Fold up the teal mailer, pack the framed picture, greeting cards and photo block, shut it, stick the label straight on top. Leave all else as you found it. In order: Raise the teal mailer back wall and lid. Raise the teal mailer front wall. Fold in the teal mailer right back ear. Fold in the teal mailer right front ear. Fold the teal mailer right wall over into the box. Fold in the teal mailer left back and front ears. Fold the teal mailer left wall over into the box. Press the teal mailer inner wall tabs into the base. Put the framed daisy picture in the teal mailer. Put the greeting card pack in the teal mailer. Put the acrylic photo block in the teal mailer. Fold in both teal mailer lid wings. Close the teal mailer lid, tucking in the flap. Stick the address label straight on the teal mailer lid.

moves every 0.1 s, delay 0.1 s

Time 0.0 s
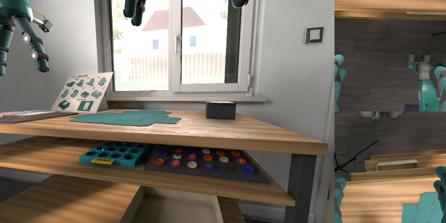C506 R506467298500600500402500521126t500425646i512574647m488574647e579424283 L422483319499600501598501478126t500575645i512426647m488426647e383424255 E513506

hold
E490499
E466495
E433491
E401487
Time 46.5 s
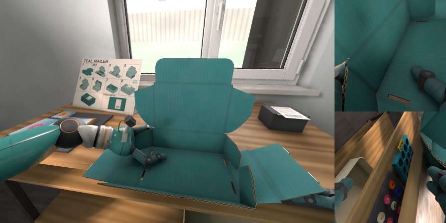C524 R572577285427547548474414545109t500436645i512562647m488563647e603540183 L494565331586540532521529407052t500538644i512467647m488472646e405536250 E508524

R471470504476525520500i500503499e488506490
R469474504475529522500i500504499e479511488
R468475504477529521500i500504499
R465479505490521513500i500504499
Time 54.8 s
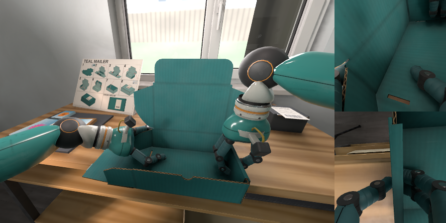C524 R543564309500600501401500515004t500497642i512518645m488518645e597512258 L494565331585541532521530407051t500538644i512467647m488472647e405536250 E508524

hold
L499504498t500502500i500501500m500501500
L496496498499499503500t500501500i500501500m500501500
L486490502492496503500t500502500i500498500m500498500e484488506
L475487505484493502500t500502500i500496500m500496500e479481509
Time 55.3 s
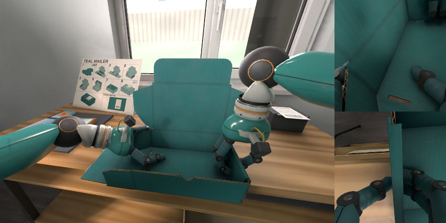C524 R543564309500600501401500515004t500498642i512518645m488518645e598512257 L494564331585543532521529407052t500539644i512468647m488472647e403536250 E508524

L469491503479491502500e478480506
L468494498479493503500t500499501i500495500m500491500e481482503
R499505500499500500500 L472499488486507504500i500497500
Rt500519488i500486496 L479500480495523503500t500499501
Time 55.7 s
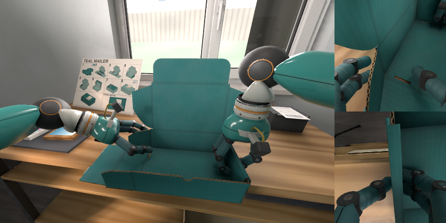C524 R543564309500600501401500515004t500498642i512518645m488519645e598512257 L482559331580553528531504405058t500540644i512464647m488468647e394528252 E508524

L488500477499531502500
L498498477500531501500
L512498477500521501500
L525500480500509501500
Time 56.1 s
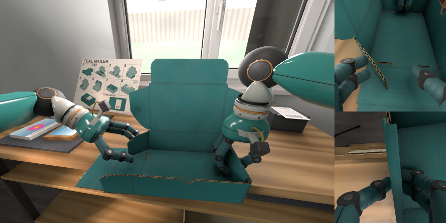C524 R543564309500600501401500515004t500498642i512518646m488519645e597512257 L476559321582557495493500400061t500539645i512460647m488462647e394523258 E508524

L533501487i500504500
L534501497
L529501505
L522502508
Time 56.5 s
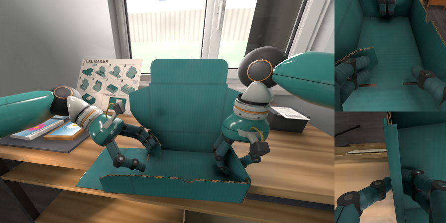C524 R543564309500600501401499514004t500498642i512518646m488519645e597512258 L486559316581557488485500401060t500539645i512463647m488462647e399525261 E508524

L512501506
L500501503500499500500
L478501504500495500500i500499499
L457501506500491500500i500498499
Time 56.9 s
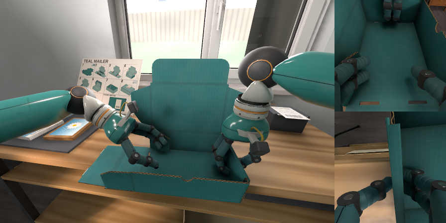C524 R543564309499600501401499515004t500498642i512518646m488519645e597512257 L494559318581557489486500401060t500539645i512464647m488462647e403525264 E508524

L445501506499489500500
L445500503499488500500i500498500
L445500499500488500500
L450500491500489500500i500500501
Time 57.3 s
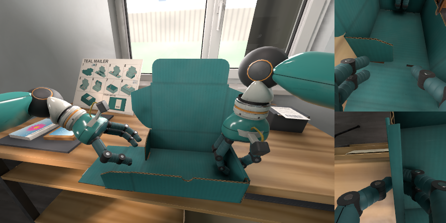C524 R543564309499600501401499515004t500498642i512518646m488519645e597512257 L473559320582558501501500400060t500539645i512462646m488462647e391523254 E508524

L466501472
L488501457500498500500e474493460
L518498466e489498480
L538495488498500500500e506504508
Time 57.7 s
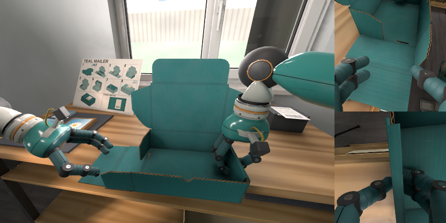C524 R543564309499600501401499515004t500498642i512518646m488519645e597512257 L458559310581558510511500401061t500539645i512462647m488462647e378520237 E508524

L533496513493501503500
L517501528487502508500
L515501533484502510500
L522502528483502510500
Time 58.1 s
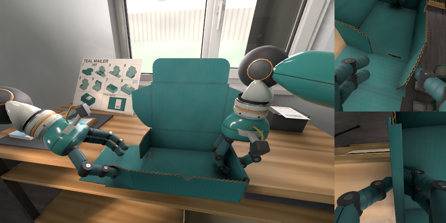C524 R543563309499600501401499515004t500498642i512519646m488519645e597512258 L470558312578562503511491401061t500540645i512462647m488462647e383520248 E508524

L529502519483502511500
Ri500483494m500489497 L533502510485502510500t500499500
L533502500491501506500
L530502491t500498500
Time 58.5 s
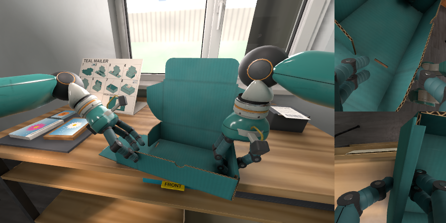C524 R543563310499600501401499515004t500498642i512521646m488517645e597512258 L479558319569571486510471405061t500540645i512462647m488462647e399517268 E508524

L524502484
L518502481500500500500
L510502487
L503500495
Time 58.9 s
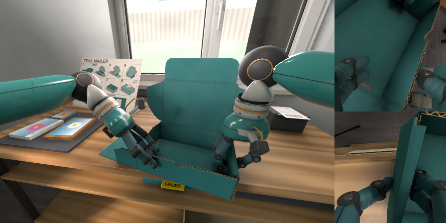C524 R543563310499600501401499516004t500498642i512521646m488517645e597512258 L491559315567572482511466407060t500539645i512462647m488462647e403519270 E508524

Lt500501500
hold
L500500501
hold
hold
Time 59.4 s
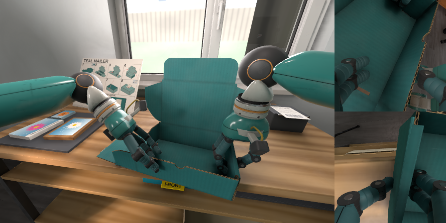C524 R543563310499600501401499515004t500498642i512521646m488517645e597512258 L492559313567572481511466407060t500539645i512462647m488462647e403519269 E508524

hold
L500500501
hold
L500500501
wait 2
R500502499 L498488499
R500500501 L494475499
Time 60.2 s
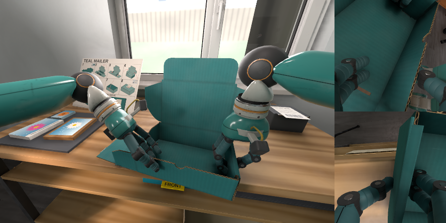C524 R543563310499600501401499515004t500498642i512521646m488517645e597512258 L492559313567572481510466407061t500540645i512462647m488462647e403519269 E508524

R499500501 L488465502
L482464505t500499500
L478470509
L476480512500500500500
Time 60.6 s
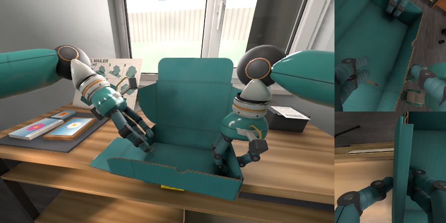C524 R542563310500600500401500515004t500498642i512520646m488518646e597512258 L487544314567572482511466406061t500540645i512462647m488462647e398513270 E508524

R501501499500497500500 L476492510503500498500
R501501498500494500500 L476501506507500495500
R500500496500493499500 L478508504509500493500
R499500496499493499500 L481510504509500493500
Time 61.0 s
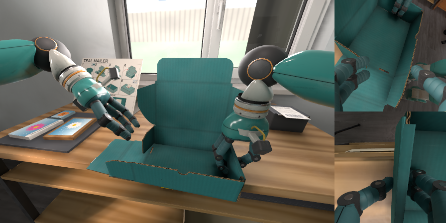C524 R543563309499600501400499510004t500498642i512520646m488518646e597512258 L476541318570570487509472404060t500539645i512462647m488462647e392510268 E508524

R500500497499494500500 L489508502506500496500
R501501498500494500500
R500501497500493500500
R500501497500494500500
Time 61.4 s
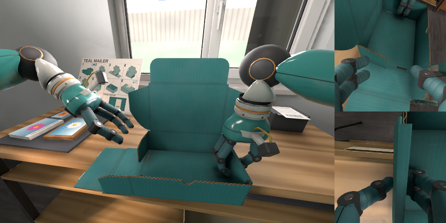C524 R543563308500600500400500500004t500498642i512520646m488518646e598511257 L472544319574567492508479403060t500539646i512462647m488462647e388513262 E508524

R500500498500496500500 L500501500
hold
hold
hold
R500500500500502499500
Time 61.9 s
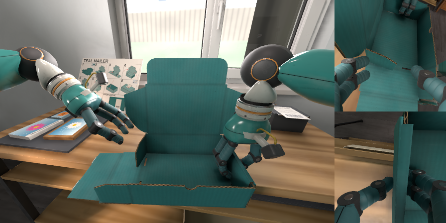C524 R542563307499600501400499496004t500498642i512520646m488518646e599511257 L472544319573567492508479403060t500539646i512462647m488462647e388513262 E508524

R500500500500504499500 L500502500501500499500
R500501499500504500500 L498509501504499497500
R500501499500504500500 L497518501508499495500
R500500499500504499500 L498522501509499494500
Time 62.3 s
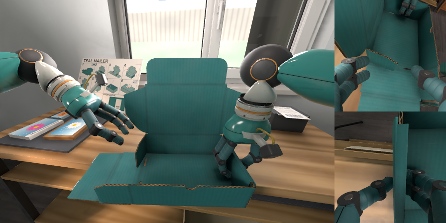C524 R543563307500600501400500499004t500498642i512519646m488519646e599512257 L472544319574567493508480402060t500539646i512462647m488462647e388514261 E508524

R500500499499504499500 L501523501510500493500
L503522500510500493500
R501500500500501500500 L503520499509499494500
L502513499506499496500
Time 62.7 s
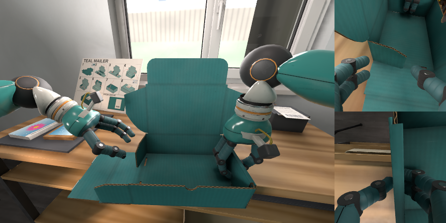C524 R543563307500600500400500505004t500498642i512519646m488519646e598512257 L472554320580560502507493401060t500539646i512462647m488462647e388522253 E508524

hold
L500501500
R500501500
R500500500t500514492i500488496m500490497
R500494500t500505497i500496499m500496499
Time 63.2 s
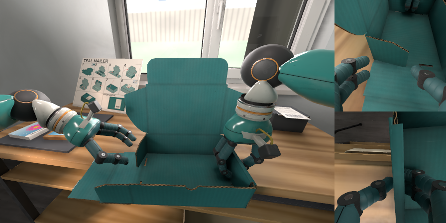C524 R543563307500600500400500505004t500498642i512519646m488519646e599512257 L473558319583556507508500400060t500539646i512462647m488462647e389524250 E508524

R500488500t500499500i500501500m500501500
R500490501t500498500i500502500m500502500
R499496501t500497500i500503500m500503500
R496501502500500498500t500496500i500504500m500504500
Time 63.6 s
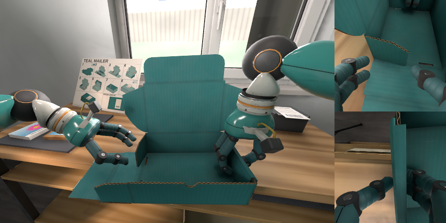C524 R543560307500600500400500505008t500496642i512521647m488521646e599511258 L473558319583556507508500400060t500539646i512462647m488462647e389524250 E508524

R492503503500500497500t500479502i500512500m500512500
R490504504500499497500t500472502i500519500m500520500
R490505504500499497500t500468502i500520500m500520500
R490504504500499496500t500479501i500512500m500512500
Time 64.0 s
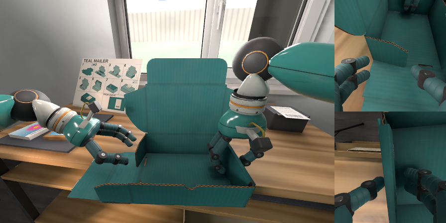C524 R540561308503600500400503505035t500479644i512531647m488532646e596511260 L473558319582556506508500400060t500539646i512462647m488462647e389524250 E508524

R490504504500499496500i500503500m500503500 L500500499
R490504504500499496500m500498500 L503500492500502500500
R491504503500500497500t500499500i500498500 L506501483500504500500
R494506502 L507501478500505501500e495498494
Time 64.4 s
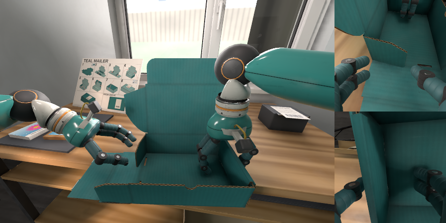C524 R537562310508600500400508503067t500459645i512542647m488543646e590510263 L473558319582556506508500400060t500539646i512462647m488462647e389525250 E508524

R498508501 L509502478500505501500e495498495
R500509500 L516500483500505500500
R500509499 L524500487500505500500
R501509499499500499500 L530499495
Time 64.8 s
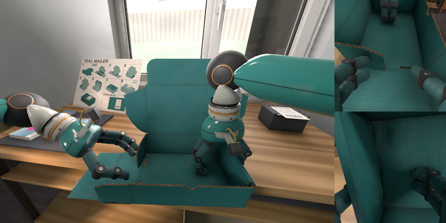C524 R534565311510600501401510503064t500459645i512540646m488540646e587511264 L478559309582557500500500400060t500539646i512462647m488462647e388525248 E508524

Ri500502501m500501501 L532500503500502501500
L528500510
Ri500503501m500502501 L521500513500500500500
Ri500504502m500503502 L511500509
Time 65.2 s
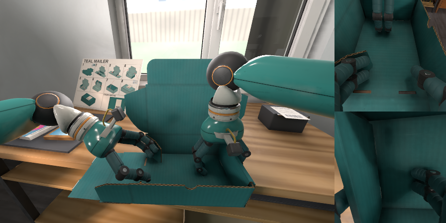C524 R534565311509600500400509503063t500459645i512538646m488539646e587511264 L490559310582558497496500400060t500539646i512462647m488462647e395527254 E508524

L500500504500499500500i500500499
Ri500505502 L477500502500495500500
Rm500504501 L455499502500490500500
Ri500505501m500504501 L445499499500488500500i500498500
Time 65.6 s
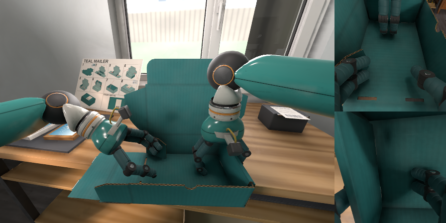C524 R534565311508600500400508503063t500459645i512539646m488539646e587511264 L489559312582557499499500400060t500539646i512463646m488462647e395527254 E508524

Ri500506501 L445499496500489500500
L446499492500489500500i500499501
Ri500507501m500505501 L450499486500489500500
L469500469500493499500
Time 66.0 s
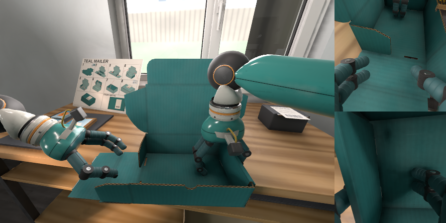C524 R534565311508600500400508503064t500459645i512539646m488539646e588511264 L466559310581558514517500401060t500539645i512462646m488462647e380522238 E508524

Rm500505502 L493501456i500501500
Ri500507502 L521498469
L539495493499500501500
Ri500508501 L531496518492501504500
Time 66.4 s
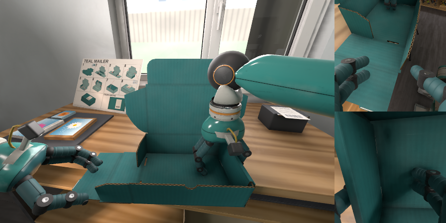C524 R534565311509600501400509503064t500459645i512539646m488540647e588511264 L461558296580557519523500403060t500539645i512462647m488462647e373519224 E508524

Rm500505501 L514500531486502506500
L511501535483502508500
L518502531482502508500
L527502524482502509500
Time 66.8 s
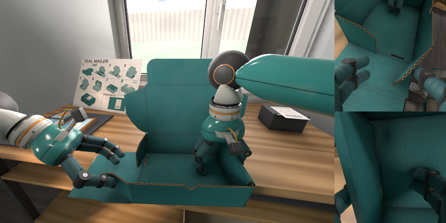C524 R534565311509600501400509503064t500459645i512540647m488540647e588511264 L471558305576565507521485403062t500541646i512462647m488462647e381520243 E508524

Ri500508501 L532502514484502508500
L532501504490501505500t500498500
L530502494
Ri500509500m500506500 L526502486
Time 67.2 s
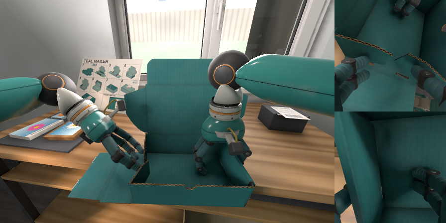C524 R534565311508600500400508503064t500459645i512540647m488540647e588511264 L481559312569572490521467408060t500539645i512462647m488462647e394520262 E508524

L520501484
L511501489500500500500
Lt500501500
Rm500505501
